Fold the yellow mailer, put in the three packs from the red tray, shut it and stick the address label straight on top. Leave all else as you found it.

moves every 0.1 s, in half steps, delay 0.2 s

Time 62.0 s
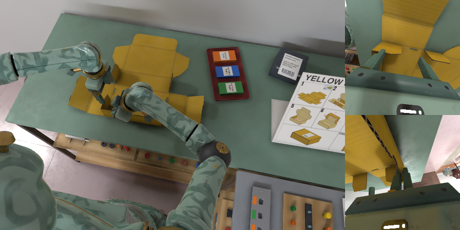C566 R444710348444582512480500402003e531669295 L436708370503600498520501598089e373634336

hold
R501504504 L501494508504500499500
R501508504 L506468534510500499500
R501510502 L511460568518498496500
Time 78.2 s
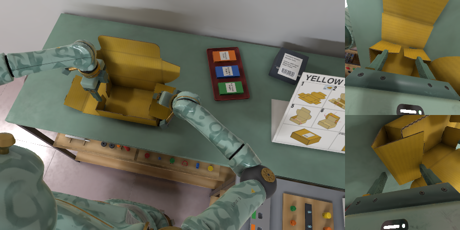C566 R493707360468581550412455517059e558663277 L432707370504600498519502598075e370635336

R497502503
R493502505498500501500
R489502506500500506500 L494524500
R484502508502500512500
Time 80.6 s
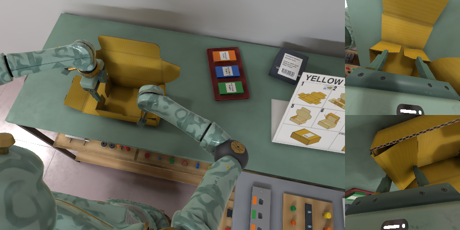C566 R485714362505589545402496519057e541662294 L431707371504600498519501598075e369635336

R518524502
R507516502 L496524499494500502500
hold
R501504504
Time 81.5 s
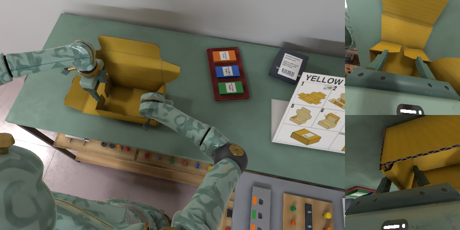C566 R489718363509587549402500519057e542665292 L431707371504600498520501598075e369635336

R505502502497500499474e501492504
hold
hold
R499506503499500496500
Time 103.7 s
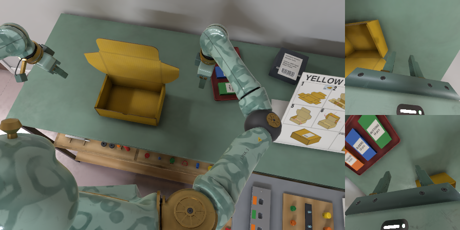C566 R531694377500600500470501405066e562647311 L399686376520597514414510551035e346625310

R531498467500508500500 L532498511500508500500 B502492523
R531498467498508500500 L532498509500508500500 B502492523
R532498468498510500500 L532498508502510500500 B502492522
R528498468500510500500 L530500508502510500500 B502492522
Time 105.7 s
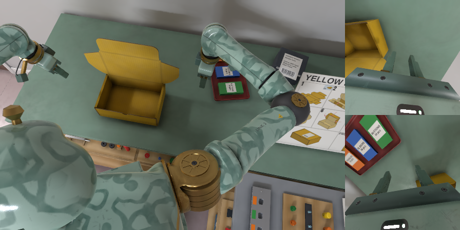C566 R531694376500600501470501405066e577640319 L400686376520597513414511550035e359626303

hold
hold
hold
R539502507500486500500
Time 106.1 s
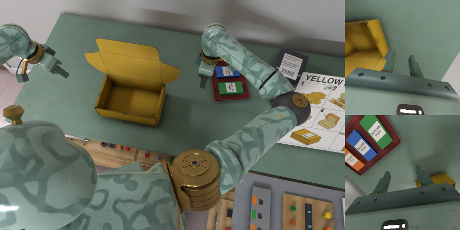C566 R531694376500600501470501405066e577640319 L400686376520597513414511550035e359626303

R581504514500474500500
R599504515502470500500
R597506515502468500500
R591510514500470500500
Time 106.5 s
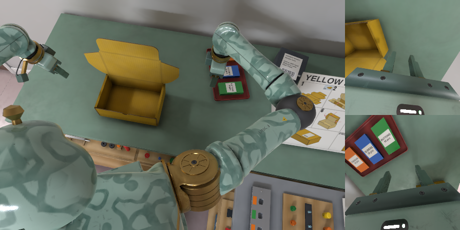C566 R545695379500600500486500401066e580638314 L400686376520597513414511550035e359626303

R581518514500474498500
R555534510502482498500
R526542505502492498500
R510530500
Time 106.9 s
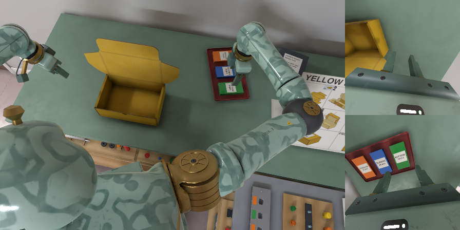C566 R562700382499600500505500400066e582637312 L400686376520597513414511550035e359626303

hold
hold
hold
R500498500500498500500
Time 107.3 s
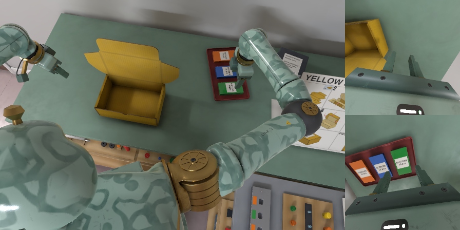C566 R563704382500600500506500400066e582638312 L400686376520597513414511550035e359626303

hold
R498516500
R500550502500498500500
R500566502
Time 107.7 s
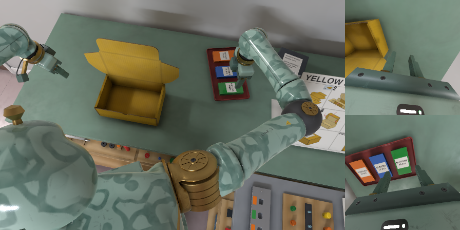C566 R563705382500600500507500400066e581639312 L400686376520597513414511550035e359626303

R500562502500496500500
R500548500
R500536498
R500524500
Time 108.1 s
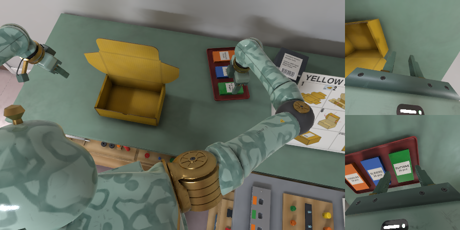C566 R563718382500600499509499400066e579644314 L400686376520597513414511550035e359626303

hold
hold
R500498498
hold
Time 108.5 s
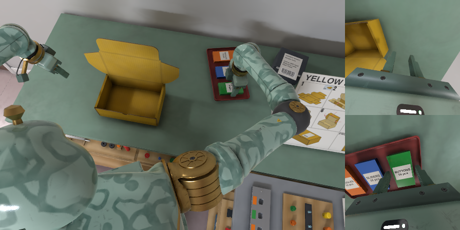C566 R563721383500600499509499400066e579645315 L400686376520597513414511550035e359626303

R500504498
R500510500
R500512500
hold
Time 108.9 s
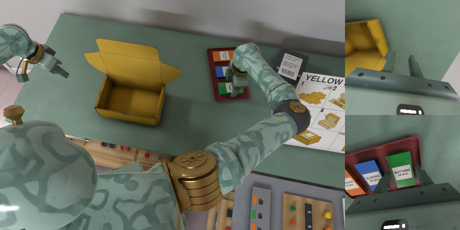C566 R563723383500600500509500400066e579645315 L400686376520597513414511550035e359626303

hold
hold
hold
R500498498500500500475
hold
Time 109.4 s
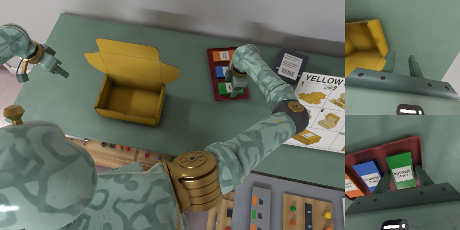C566 R563724383500600500509500400066e578646315 L400686376520597513414511550035e359626303

hold
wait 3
R500492500
R497456493502506500500
R497418485500514500500
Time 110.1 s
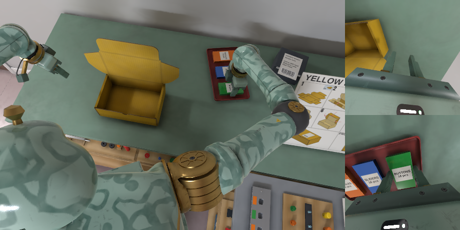C566 R563723382500600500509500400054e579645315 L400686376520597513414511550035e359626303

R493418472500524500500
R491440462498532500500
R485458459498536502500
R477466459498538502500
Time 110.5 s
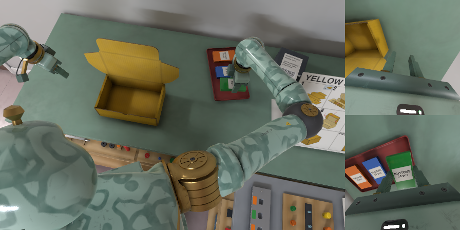C566 R562708377501600501492501400054e583637309 L400686376520597513414511550035e359626303

R463474459498538502500
R448480460498538502500
R432486462498540502500
R421490462498538502500
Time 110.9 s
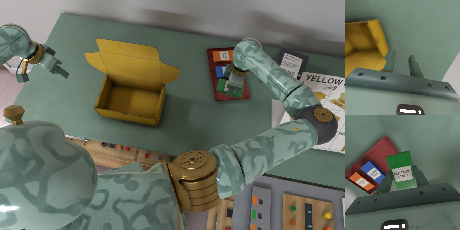C566 R554702368500600500464500407054e586632305 L400686376520597513414511550035e359626303

R415492463498538502500
R413492462498538500500
R411492462498538500500
R413492462498538502500
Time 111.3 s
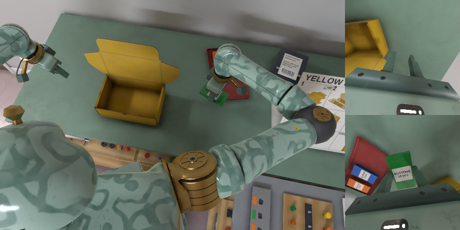C566 R536700360500600500438500421054e585634307 L400686376520597513414511550035e359626303

R413492464498538502500e477524537
R412494470498538500500e467526549
R405496483498538500500
R401498497498536502500
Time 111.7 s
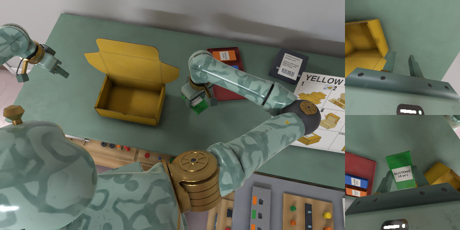C566 R517699353501600500418501442054e579640316 L400686376520597513414511550035e359626303

R397500510500536502500
R397502520500536500500
R394500524500536500500
R392500526500536500500
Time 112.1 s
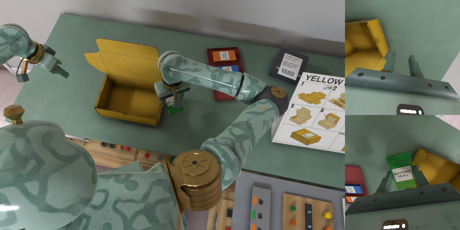C566 R495699355500600500406500466054e563648331 L400686376520597513414511550035e359626303

R394500526500536502500
R394500526500536502500
R396500526500534502500
R398502527500534500500
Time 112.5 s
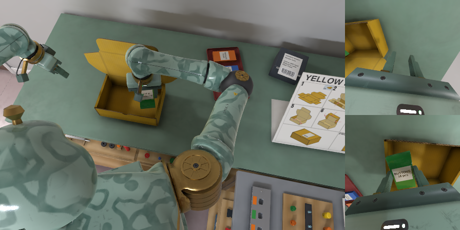C566 R471699361501600499400501493054e542649344 L400686376520597513414511550035e359626303

R409502522502532500500e409504519
R424500519502526502500
R457500511502516502500
hold
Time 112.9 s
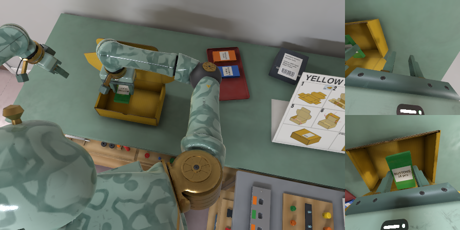C566 R451699366501600499401501516054e521649349 L400686376520597513414511550035e359626303

hold
hold
R501540504
R503582507500498500500
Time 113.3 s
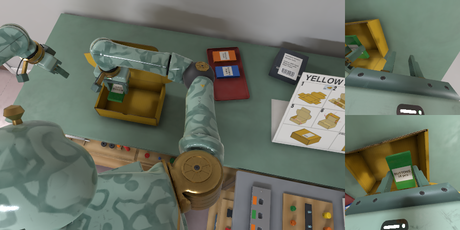C566 R450699367500600500402500519054e520649349 L400686376520597513414511550035e359626303

R505590505
R504578501
R502560498
R502542498
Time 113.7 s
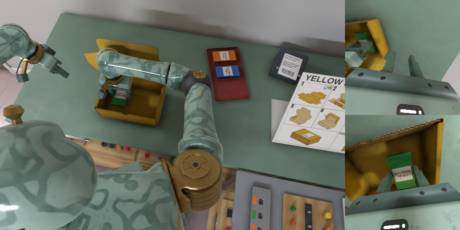C566 R450717368500600500402500518054e519659345 L400686376520597513414511550035e359626303

R502524498
hold
hold
R498500498498500500514
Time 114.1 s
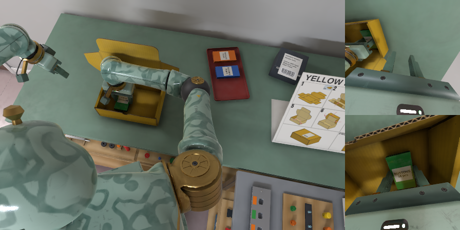C566 R450722368500600501402500518054e519663344 L400686376520597513414511550035e359626303

R497492495
R497454495
R500412498
R507398497500498502500
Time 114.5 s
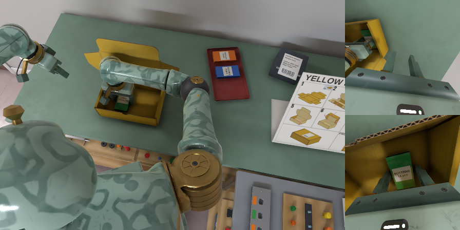C566 R449718367500600500402500518068e519660345 L400686376520597513414511550035e359626303

R517402495500494500500e522450514
R547430488498484500500
R579462479498474500500
R600482477500468500500
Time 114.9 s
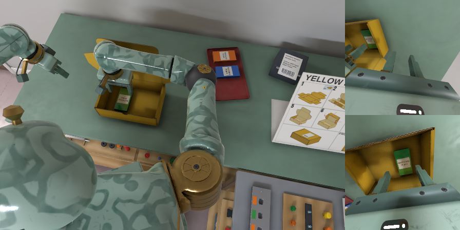C566 R454699366500600500401500512068e525650348 L400686376520597513414511550035e359626303

R604494476500466500500
R604498474500466500500
R603498471500466498500
R604498474500466498500
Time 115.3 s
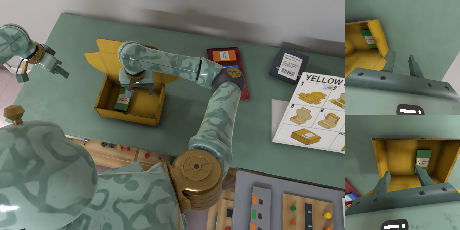C566 R476697361499600501401499487068e547649342 L400686376520597513414511550035e359626303

R604498474498466500500
R606498474498466500500
R604498476500466498500
R598500485500464498500
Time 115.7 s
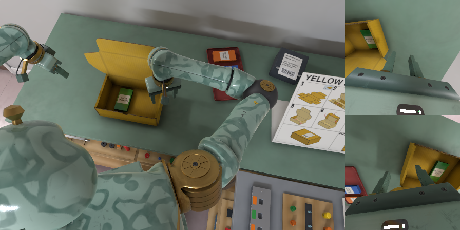C566 R499697355499600500407499462068e567646329 L400686376520597513414511550035e359626303

R594500498500464498500
R587502515502464500500
R578504528502464500500
R575506534500464498500
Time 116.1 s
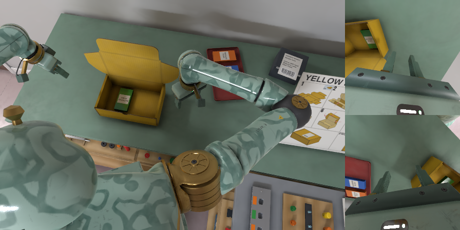C566 R519698355499600500421500438068e580639315 L400686376520597513414511550035e359626303

R573506537500464498500
R571506537502464500500
R573506535502464500500
R571504535502464498500
